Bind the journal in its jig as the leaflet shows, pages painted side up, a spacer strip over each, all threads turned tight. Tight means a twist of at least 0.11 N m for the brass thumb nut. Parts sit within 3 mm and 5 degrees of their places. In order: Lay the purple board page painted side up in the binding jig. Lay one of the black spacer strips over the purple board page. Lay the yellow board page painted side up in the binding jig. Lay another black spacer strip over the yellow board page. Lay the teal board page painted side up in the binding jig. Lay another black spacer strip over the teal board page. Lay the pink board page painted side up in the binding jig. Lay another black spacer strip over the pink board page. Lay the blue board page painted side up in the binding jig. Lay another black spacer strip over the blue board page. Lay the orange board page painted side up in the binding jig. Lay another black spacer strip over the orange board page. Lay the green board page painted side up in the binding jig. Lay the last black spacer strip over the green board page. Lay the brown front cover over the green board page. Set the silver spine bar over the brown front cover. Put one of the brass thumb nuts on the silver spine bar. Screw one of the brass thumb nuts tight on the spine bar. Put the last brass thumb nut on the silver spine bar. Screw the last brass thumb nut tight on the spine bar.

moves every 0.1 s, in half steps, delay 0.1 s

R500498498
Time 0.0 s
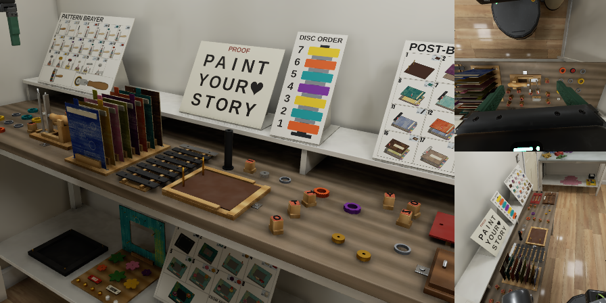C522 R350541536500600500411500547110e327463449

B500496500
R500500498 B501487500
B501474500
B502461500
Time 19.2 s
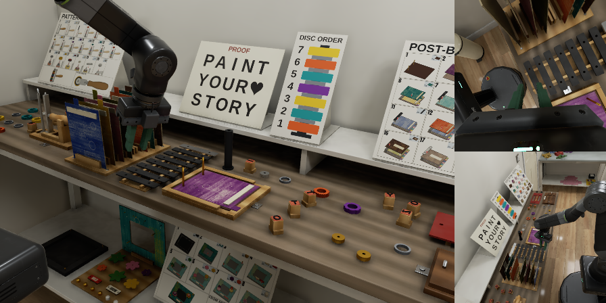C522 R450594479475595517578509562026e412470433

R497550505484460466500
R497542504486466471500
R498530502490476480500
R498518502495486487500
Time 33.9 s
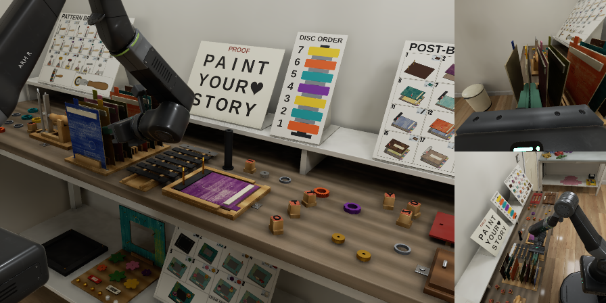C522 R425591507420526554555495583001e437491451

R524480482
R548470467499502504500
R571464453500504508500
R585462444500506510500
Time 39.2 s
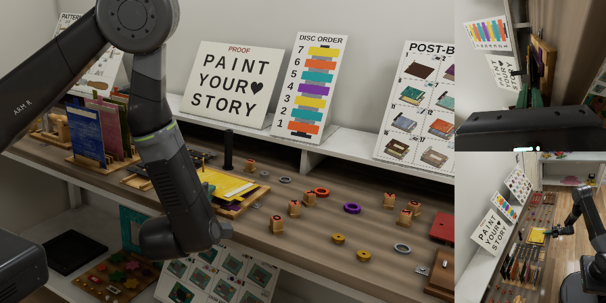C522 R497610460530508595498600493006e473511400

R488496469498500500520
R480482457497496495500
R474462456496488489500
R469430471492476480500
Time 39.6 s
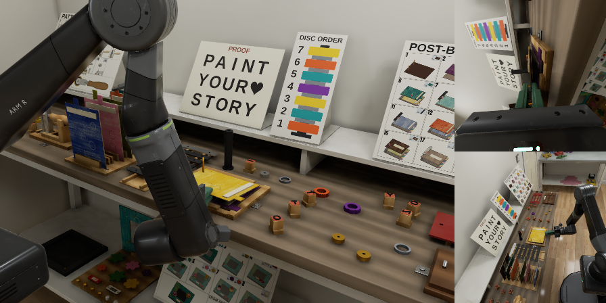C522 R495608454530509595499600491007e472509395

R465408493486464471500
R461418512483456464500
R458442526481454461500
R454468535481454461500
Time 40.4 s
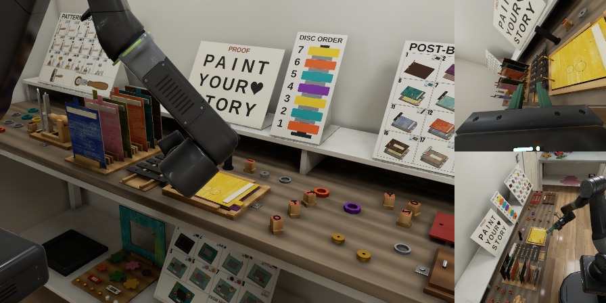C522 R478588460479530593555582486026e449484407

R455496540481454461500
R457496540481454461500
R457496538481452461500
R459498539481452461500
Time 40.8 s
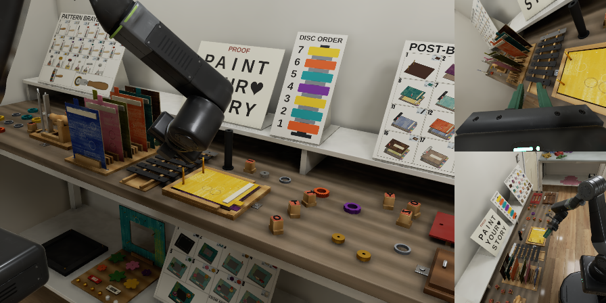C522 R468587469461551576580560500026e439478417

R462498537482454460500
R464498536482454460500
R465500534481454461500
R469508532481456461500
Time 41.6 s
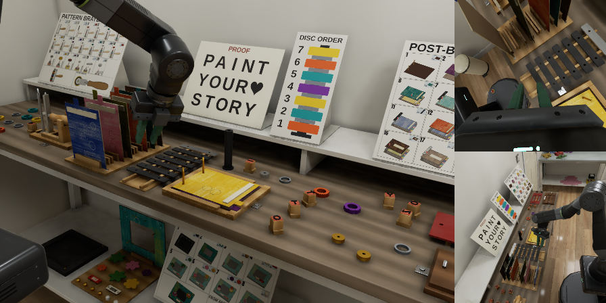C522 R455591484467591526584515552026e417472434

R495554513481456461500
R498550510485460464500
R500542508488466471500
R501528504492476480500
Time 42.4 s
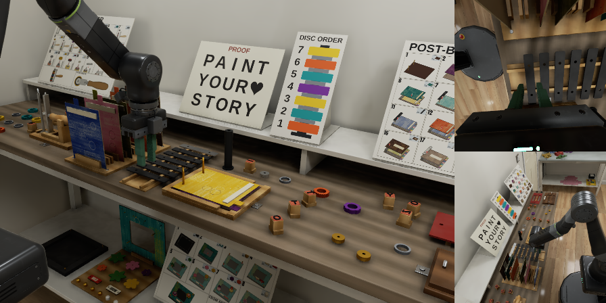C522 R455606488500600500554500584026e411476449

hold
R498498500
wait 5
R501500496
hold
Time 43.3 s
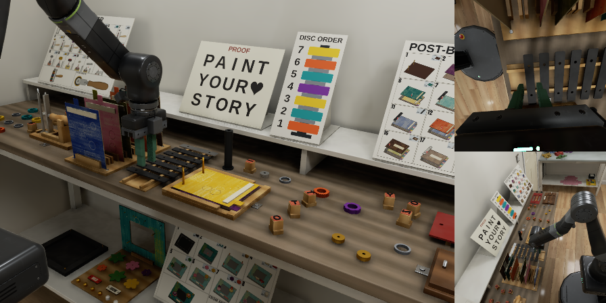C522 R455606489500600500554500584026e411476449

hold
R498498498
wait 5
R498508500
R498518500
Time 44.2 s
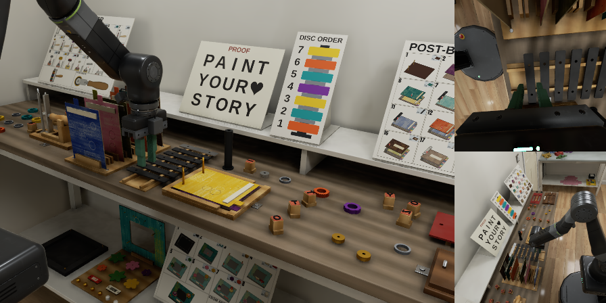C522 R455607488500600500554500584026e411476449

R498530500
R496536499
R498528500
R498516498
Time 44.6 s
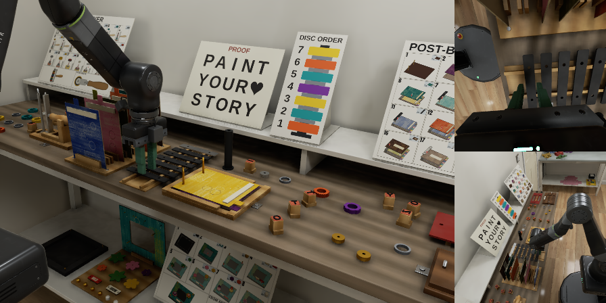C522 R454613488500600500554500584026e414479453

R498506498
R498502498500500498474
hold
hold
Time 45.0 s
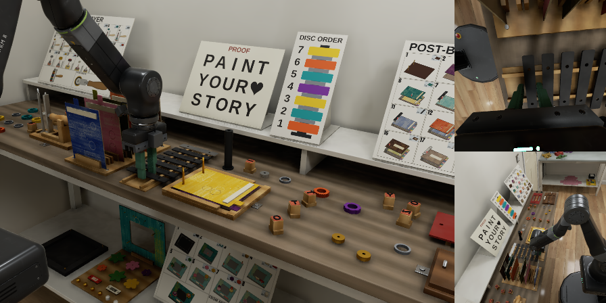C522 R454615488500600500554500584026e414480454

hold
hold
hold
hold
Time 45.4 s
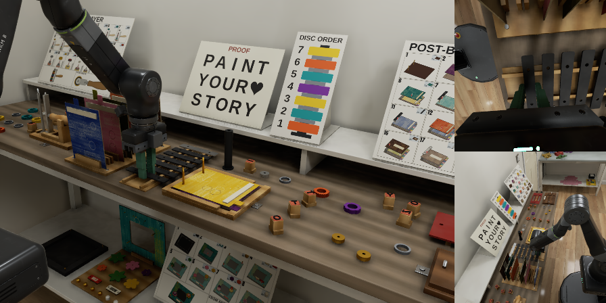C522 R454615488500600500554500584021e414480454

hold
R500482500
R502466498500498500500
R511454496500482500500
R523448497500462500500
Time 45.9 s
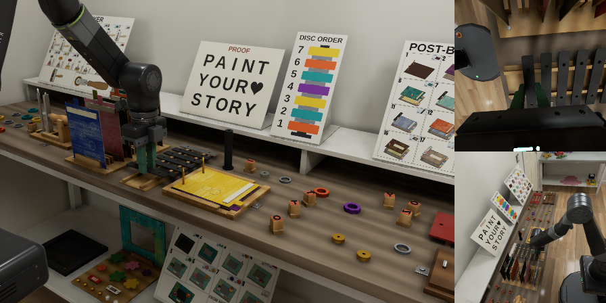C522 R455611488500600500552500585021e413478452

R533454497500450500500
R536464493498444500500
R538468494500440500500
R538470495500440500500
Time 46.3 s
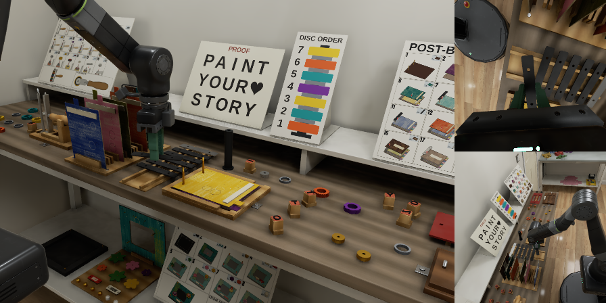C522 R462601487500600500515500599021e413476446

R536480493500440500500
R534488493500440500500
R532496494500440500500
R532502492500440498500
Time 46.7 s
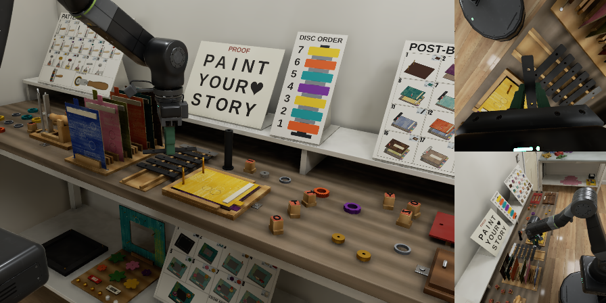C522 R471597486500600500470500595021e416476444

R530508492500440498500
R528512492500440498500
R526512493500446500500
R522510494500454500500
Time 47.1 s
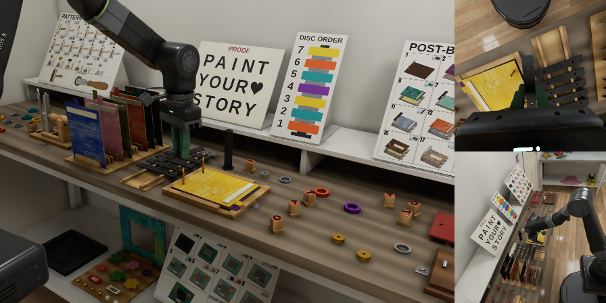C522 R478600485500600501431500572021e421478445

R515508495500466498500
R509504498500480498500
R502500498500492500500
R498498500500498500500
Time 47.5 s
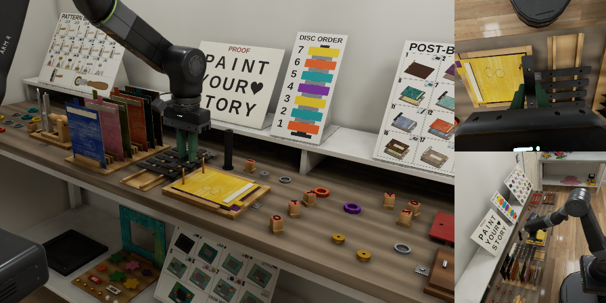C522 R481602484500600501417500555021e424480446

R498498500
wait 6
R498498500
hold
hold
R498498500
hold
hold
R508500491500498500500
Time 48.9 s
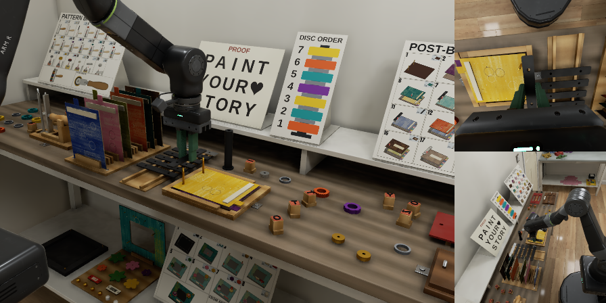C522 R481601484500600501416500555021e424480446

R517502485
R517504485
R512508490
R505510495
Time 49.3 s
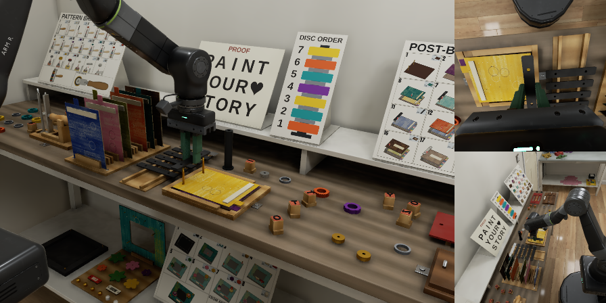C522 R484602482500600501416500554021e426481446

R500508498
hold
hold
R496498497
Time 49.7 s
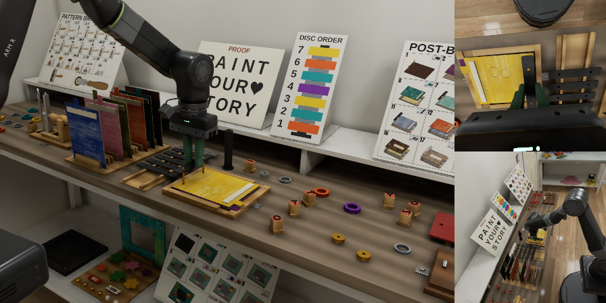C522 R485604482500600500416500554021e427482446

hold
hold
hold
R498508500
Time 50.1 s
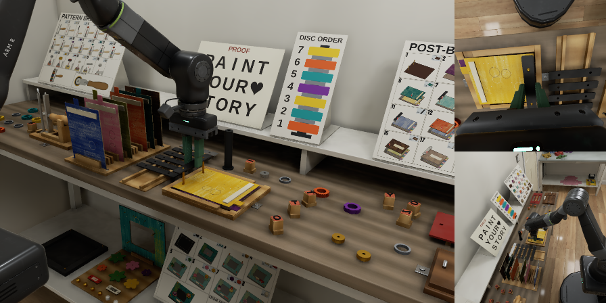C522 R485604482500600501416500554021e427481446

R498520500
R498532500
R498536500
R498530500
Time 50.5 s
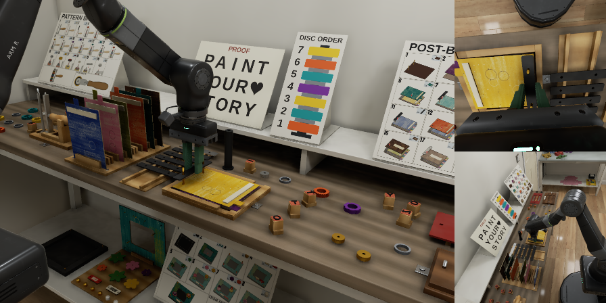C522 R485609482500600500416500554021e429483448

R498518500500500500510
R498508498498500500506
hold
hold
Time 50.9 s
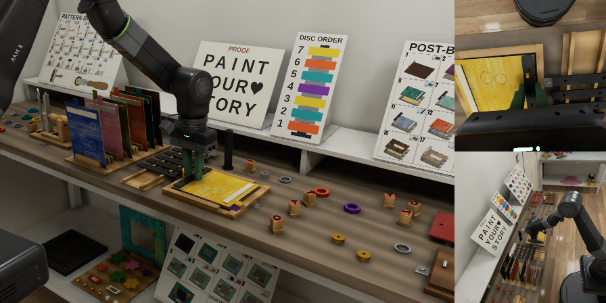C522 R485613482500600500416500554027e431486450

hold
hold
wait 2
R498482500
R498462500
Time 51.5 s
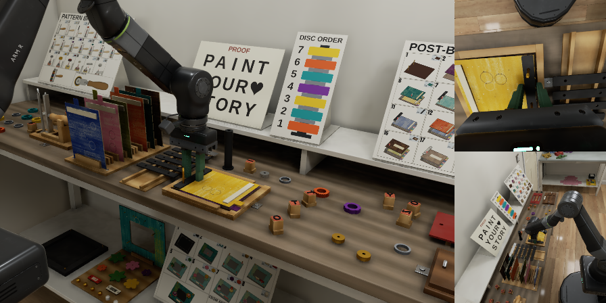C522 R485613482500600499416500554027e431486450

R496434501502504502500
R490418508501508506500
R478432526500522518500
R468458547499538533500
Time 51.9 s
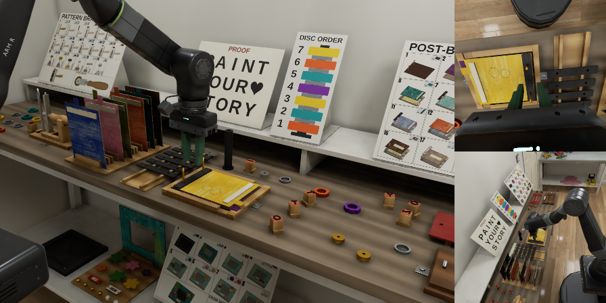C522 R484600483498600500418498557027e426480445

R464472556498546538500
R464474556498546538500
R462474556500546539500
R462476557500546541500
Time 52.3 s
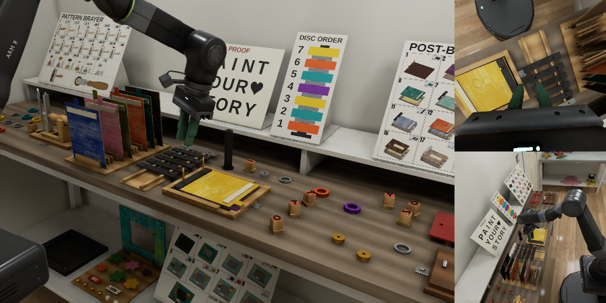C522 R477592494473596504442481579027e428483449

R463474560500546541500
R465474560500548539500
R466474556500548539500
R468478555500546539500
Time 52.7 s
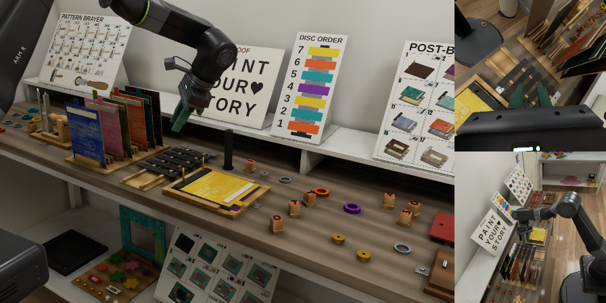C522 R469587507450585517481470593027e433488451

R473484554500546539500
R473490550500548539500
R475498544502548539500
R478504538502546539500
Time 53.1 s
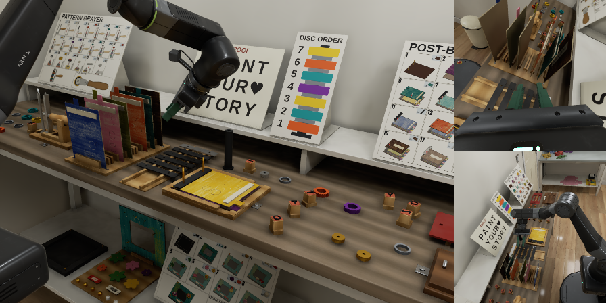C522 R463583519437569537523471593027e436490452

R481510535500548539500
R483512533500548539500
R486512530499542535500
R489510524500536529500
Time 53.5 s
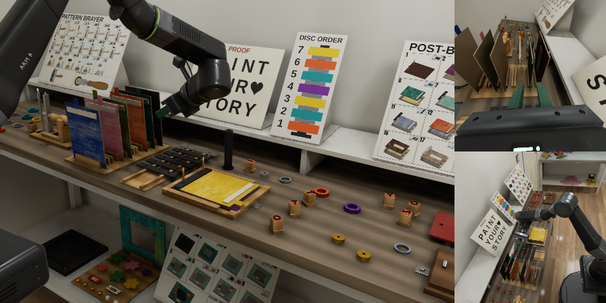C522 R459584527437550560561483578027e439492451

R491508516500526520500
R494504509500516512500
R497502504501506506500
hold
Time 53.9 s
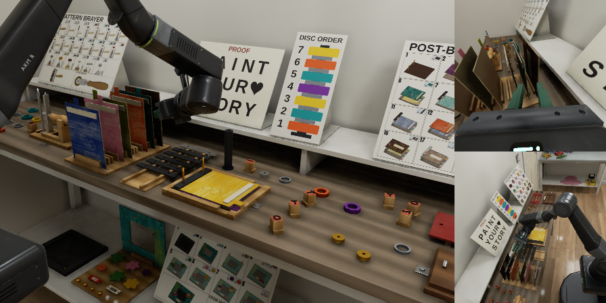C522 R457586531443540572577495564027e440492451

R498498498500500500500
hold
hold
R498500500
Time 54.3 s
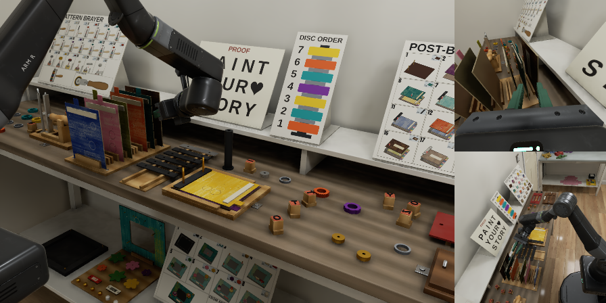C522 R457586531443539572577495563027e440493451

hold
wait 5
R491500502502494502493
R484504507505484505500
R474510515510470510500
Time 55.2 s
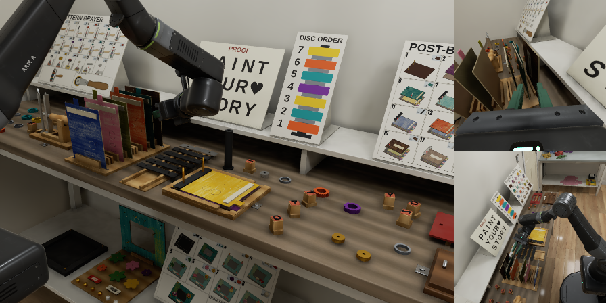C522 R456587532440538571575496566027e440493452

R467514520512460513500
R463514523510466510500
R463512521507478507500
R468506516503490505500
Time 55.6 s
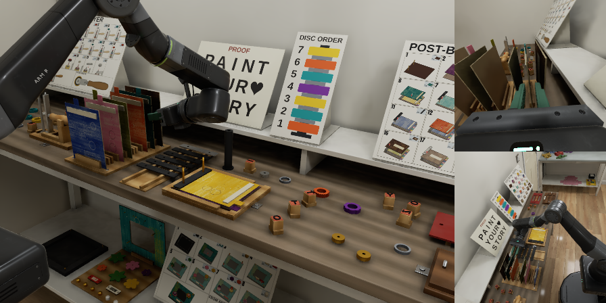C522 R450590537422528556557495582020e445504461

R477504512
R487502505502500500500
R494500501502500500480
R498498500500500500500
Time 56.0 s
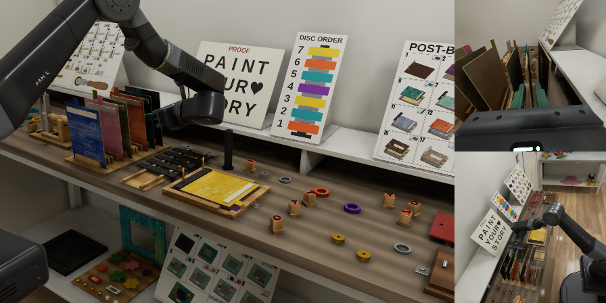C522 R446591539420526554555495584020e444507464

hold
hold
hold
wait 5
R508488491
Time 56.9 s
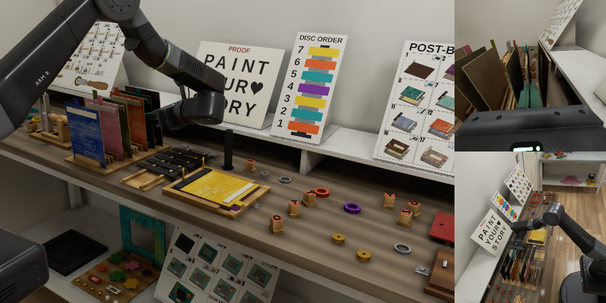C522 R446591539420526554555495584001e444507464

R522474484
R545458468499502504500
R566448456499504506500
R583444445498506510500
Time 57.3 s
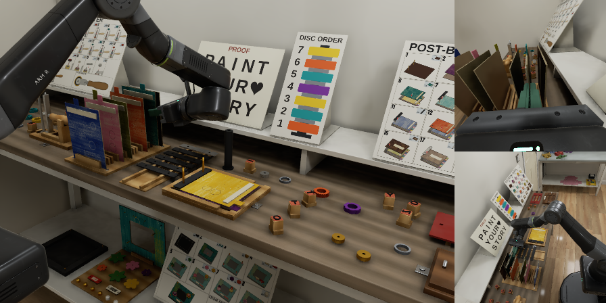C522 R451586535420525554555496583001e445505461

R588446440497508514500
R585450432496514520500
R575458423494520529500
R553472419494528540500
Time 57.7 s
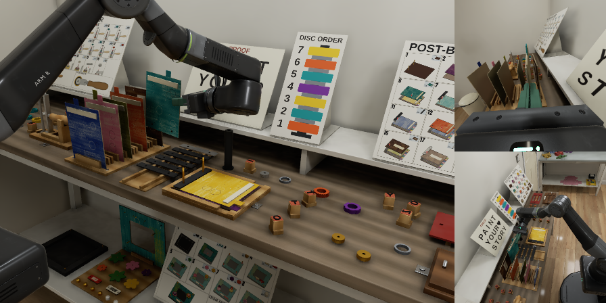C522 R471574522422519560561504579001e453504450

R531486421492532547500
R516496424490534549500
R511502427490534549500
R509504426490534551500
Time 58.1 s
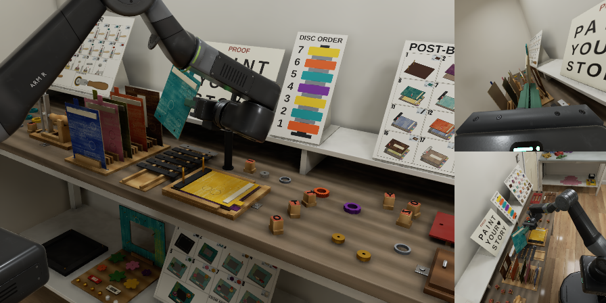C522 R480571505435499576572532562001e459501436

R509504424490534551500
R509506424490534549500
R511508425490534549500
R512508423490534549500
